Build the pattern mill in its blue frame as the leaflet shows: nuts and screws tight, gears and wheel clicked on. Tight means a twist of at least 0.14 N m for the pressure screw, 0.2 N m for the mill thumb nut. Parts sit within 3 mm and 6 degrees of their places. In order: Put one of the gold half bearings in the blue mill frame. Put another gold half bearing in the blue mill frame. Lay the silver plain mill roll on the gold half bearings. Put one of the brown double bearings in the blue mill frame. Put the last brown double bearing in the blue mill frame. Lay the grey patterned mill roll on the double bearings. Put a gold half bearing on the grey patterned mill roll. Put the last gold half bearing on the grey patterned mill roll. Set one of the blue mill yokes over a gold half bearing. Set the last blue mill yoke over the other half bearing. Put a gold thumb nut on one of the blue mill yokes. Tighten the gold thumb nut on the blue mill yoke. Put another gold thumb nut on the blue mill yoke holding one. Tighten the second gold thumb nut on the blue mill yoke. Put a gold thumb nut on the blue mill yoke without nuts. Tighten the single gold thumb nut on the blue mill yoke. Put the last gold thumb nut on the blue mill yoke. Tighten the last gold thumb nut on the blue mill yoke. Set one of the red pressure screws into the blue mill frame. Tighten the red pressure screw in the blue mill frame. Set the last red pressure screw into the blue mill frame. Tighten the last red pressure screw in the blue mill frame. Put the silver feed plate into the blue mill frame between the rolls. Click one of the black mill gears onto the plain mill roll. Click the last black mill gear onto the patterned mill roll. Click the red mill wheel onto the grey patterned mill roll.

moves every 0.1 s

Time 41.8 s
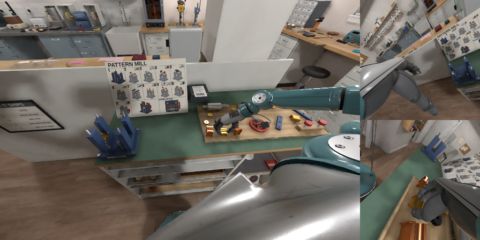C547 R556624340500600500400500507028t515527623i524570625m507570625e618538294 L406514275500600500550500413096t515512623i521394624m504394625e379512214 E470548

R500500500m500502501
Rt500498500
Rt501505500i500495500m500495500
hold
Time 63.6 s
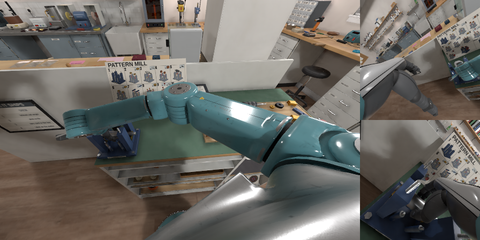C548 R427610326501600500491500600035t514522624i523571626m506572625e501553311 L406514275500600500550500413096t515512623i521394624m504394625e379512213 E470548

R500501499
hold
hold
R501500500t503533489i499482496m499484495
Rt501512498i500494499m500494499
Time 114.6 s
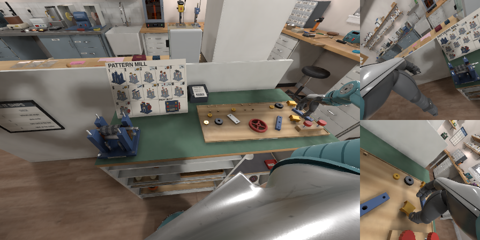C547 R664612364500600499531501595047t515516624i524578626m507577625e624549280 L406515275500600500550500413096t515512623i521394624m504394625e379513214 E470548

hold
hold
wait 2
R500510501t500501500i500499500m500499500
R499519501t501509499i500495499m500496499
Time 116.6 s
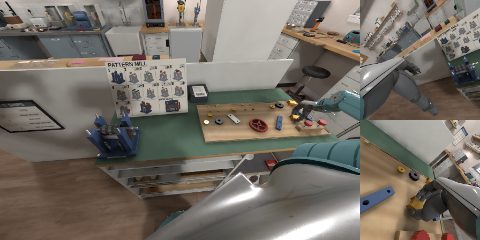C547 R664622364501600500531500595028t515525624i524568626m507568625e622553282 L406514275500600500550500413096t515512623i521394624m504394625e379512214 E470548

Rt500504500m499500500
Rt500504499i500496499m500498499
Rt501511497i500492498m500494498
Rt501517494i499489497m500490496
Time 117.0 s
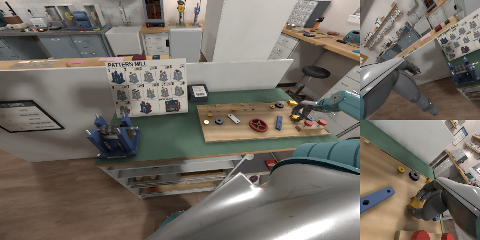C547 R664622364501600500531500595025t516527624i524567625m507567625e622553282 L406514275500600500550500413096t515512623i521394624m504394625e379512214 E470548

Rt501518494
Rt501519495i498490498m499490497
hold
hold
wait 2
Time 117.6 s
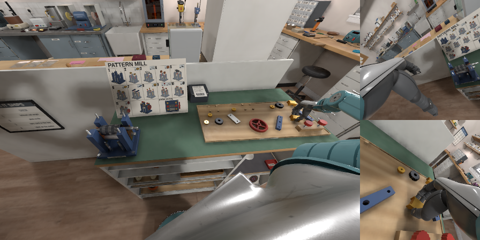C547 R664622364501600500531500595024t515527624i523566626m506566625e622553282 L406514275500600500550500413096t515512623i521394624m504394625e379512214 E470548

R500490500
R499478500
R495461500
R489449498
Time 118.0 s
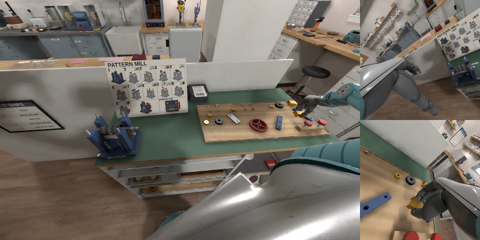C548 R662610364501600500531500595024t515527624i523566626m506566625e624549279 L406514275500600500550500413096t515512623i521394624m504394625e379512214 E470548

R471450496
R453461493500499500500e507491467
R441475491500493500500
R435487490500487501500
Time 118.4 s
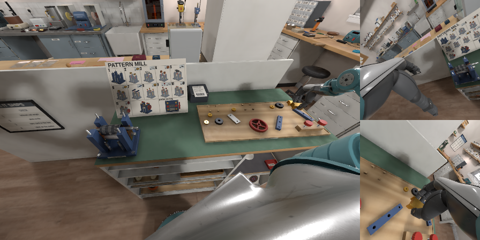C547 R643596361502600500525499597024t515527624i523566626m506566625e627545267 L406514275500600500550500413096t515512623i521394624m504394625e379512214 E470548

R432493489500484501500
R431494489499483501500e501500487
R431494489499482501500e500503494
R431494490500481502500
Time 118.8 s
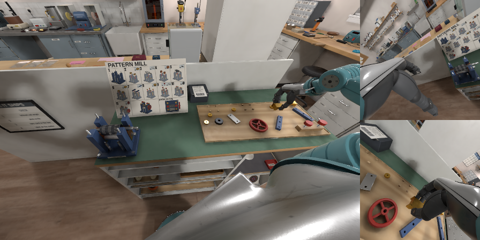C547 R615593356502600501501499600024t515527624i523566626m506566625e628544261 L406514275500600500550500413096t515512623i521394624m504394625e379512214 E470548

R431494489500482502500
R431494489499482501500e500499508
R431494489499482501500e499501514
R431494490499482501500e498499521
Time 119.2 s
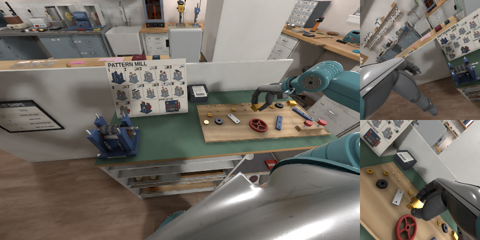C547 R587590352501600501476500597024t515527624i523566626m506566625e628543264 L406514275500600500550500413096t515512623i521394624m504394625e379512214 E470548

R431494490499482501500e497498526
R431492490500482501500e496496530
R432493489500482501500e492496537
R432493489500482501500e489495542
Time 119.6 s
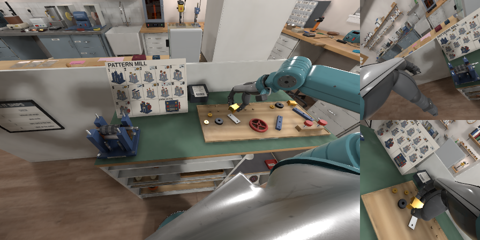C547 R558588348501600501452500587024t515527624i523566626m506566625e625542276 L406514275500600500550500413096t515512623i521394624m504394625e379512214 E470548

R433493489500482501500
R433493489500482501500
R433493489499482500500
R432493489499482500500
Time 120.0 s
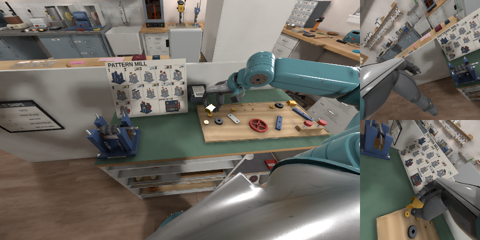C547 R530585343501600500431500572024t515527624i523566626m506566625e617539297 L406514275500600500550500413096t515512623i521394624m504394625e379512214 E470548

R432493490500483501500
R433493490500483501500
R434493489500482501500e451489543
R433493489500482501500e445488539
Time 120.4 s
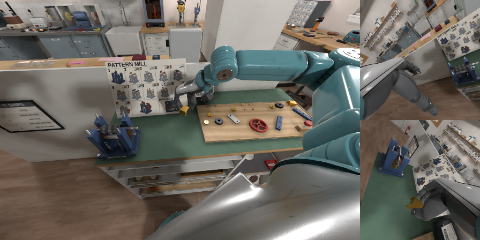C547 R501582338500600500415500552024t515527624i523566626m506566625e598535318 L406514275500600500550500413096t515512623i521394624m504394625e379512214 E470548

R433492490501483501500e443489533
R433492489500483500500e440492528
R433492489500482501500e437493522
R433494489500482501500e437495516
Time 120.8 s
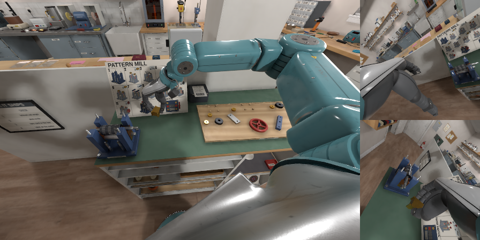C547 R473579334501600500404501529024t515527624i523566626m506566625e572530330 L406514275500600500550500413096t515512623i521394624m504394625e379512214 E470548

R433494491501483501500e436497510
R433495490501483501500e434499504
R435498489500483501500
R438498491500484501500
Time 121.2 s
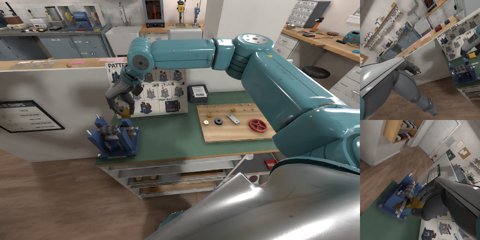C547 R445578329500600500400500504024t515527624i523566626m506566625e545531332 L406515275500600500550500413096t515512623i521394624m504394625e379513214 E470548

R450500493500487501500
R464499495500491501500
R474500497501495501500
R476500497501497501500
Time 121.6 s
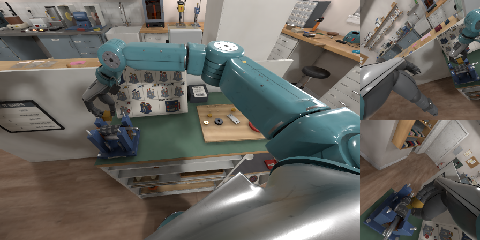C547 R430578327500600500400500492024t515527624i523566626m506566625e527534329 L406515275500600500550500413096t515512623i521394624m504394625e379513214 E470548

R464504496
R454509494
R461514493
R477517496e477507486
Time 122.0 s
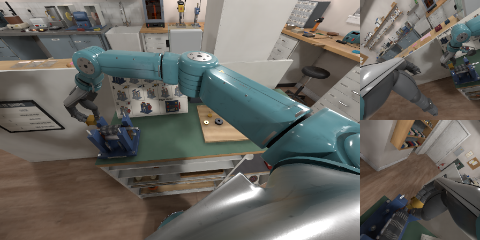C547 R415583325500600500400500491024t515527624i523566626m506566625e511537321 L406515275500600500550500413096t515512623i521394624m504394625e379513214 E470548

R490515500e490505494
R497510501
R499505500
hold
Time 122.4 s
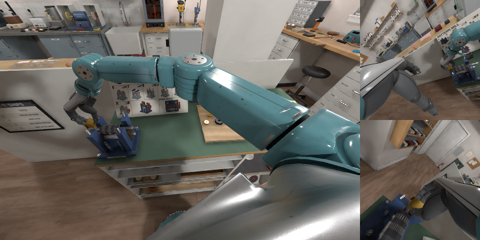C548 R413586324500600500400500491024t515527624i523566626m506566625e508538319 L406514275500600500550500413096t515512623i521394624m504394625e379512214 E470548

hold
hold
hold
Rt500518494m500490496
hold
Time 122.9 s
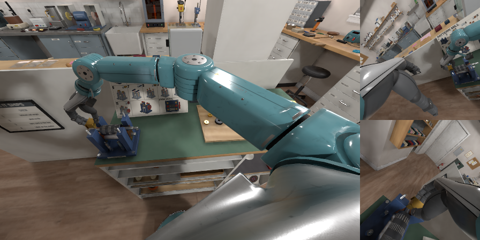C547 R413586324500600500400500491024t515527624i523566626m506566625e508538319 L406514275500600500550500413096t515512623i521394624m504394625e379512214 E470548

hold
R500500500500499500500
R501502500499499500500
R501504499499499500500
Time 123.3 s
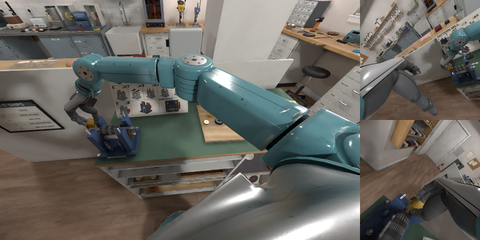C547 R413586324500600500400500490024t514527624i523566626m506566625e508538319 L406514275500600500550500413096t515512623i521394624m504394625e379512214 E470548

R501505500
R500505500
R500505500
R500505500
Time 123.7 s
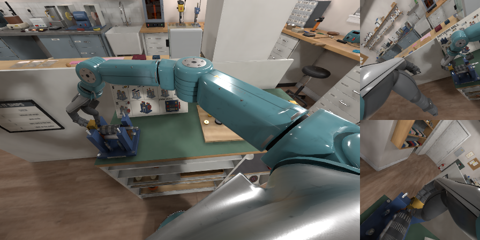C547 R413588324499600500400499490024t514527624i523566626m506566625e508540319 L406514275500600500550500413096t515512623i521394624m504394625e379512214 E470548

R500506500
R500505500t502519495
R500505500
R500505500
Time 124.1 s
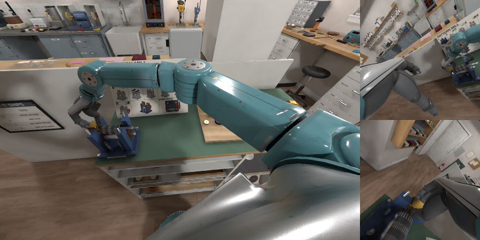C547 R413591324500600500400499490024t514527624i523566626m506566625e508541319 L406514275500600500550500413096t515512623i521394624m504394625e379512214 E470548

R500505500
R500504500
hold
R500500500
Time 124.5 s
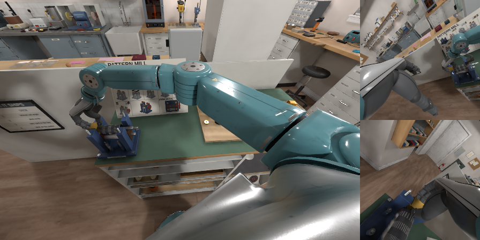C547 R413592324500600500400500490024t515527624i523566626m506566625e508542319 L406514275500600500550500413096t515512623i521394624m504394625e379512214 E470548

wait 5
Rt502514496i500493498m500493497
Rt501505499i500498499m500497499
Rt500499500i500501500m500501500
Rt500499500i499501500m500501500
